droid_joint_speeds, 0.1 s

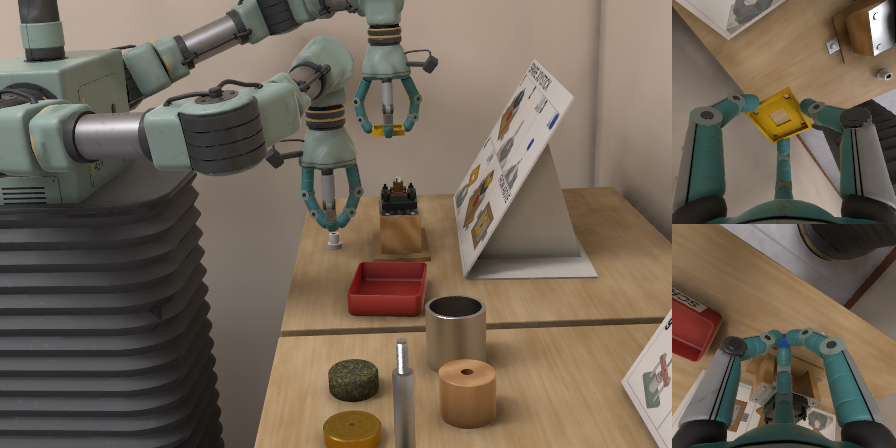R joints 93 24 -83 100 -128 121 122, 485 -77 70, 1 0 -100, -6 100 0, 8, tips 0 -11 146, 10 6 146, -12 7 146. L joints 113 30 -103 78 -108 114 -78, 564 196 161, 0 0 -100, 6 -100 0, 57, tips 0 29 146, 34 -20 147, -34 -21 147. Torso joints 244. Base. Camera 639 -1348 471, -11 95 -30, 99 10 -5

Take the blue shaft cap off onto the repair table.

[-0.16, 0.02, -0.05, 0.04, -0.09, -0.12, 0.07, 1.00, 0.000, 0.000, 0.000, 0.000, 0.000, 0.000, 0.000, 0.000, 0.000, 0.00, 0.00, 0.00, 0.00, 0.00, 0.00, 0.00, 0.71, 0.000, 0.000, 0.000, 0.000, 0.000, 0.000, 0.000, 0.000, 0.000, 0.000, 0.000, 0.000, 0.00]
